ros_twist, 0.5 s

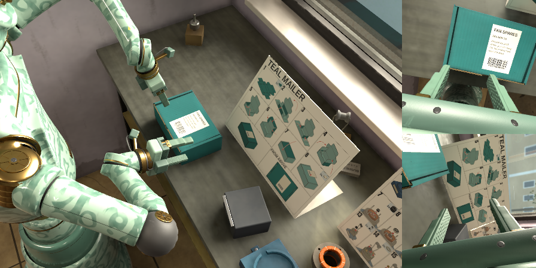R 460 -170 169, 97 3 -25, 25 -1 97, 69. L 475 58 174, 25 1 -97, 2 -100 -1, 65. Base. Camera 215 -784 1116, 26 55 -80, 90 -43 0

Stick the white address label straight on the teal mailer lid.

right_twist: {linear: {x: 0.014, y: -0.015, z: 0.021}, angular: {x: 0.00, y: 0.00, z: 0.00}}
right_gripper: {position: 0.070}
left_twist: {linear: {x: -0.024, y: 0.071, z: 0.027}, angular: {x: 0.00, y: 0.03, z: 0.02}}
left_gripper: {position: 0.070}
cmd_vel: {linear: {x: 0.000, y: 0.000}, angular: {z: 0.000}}
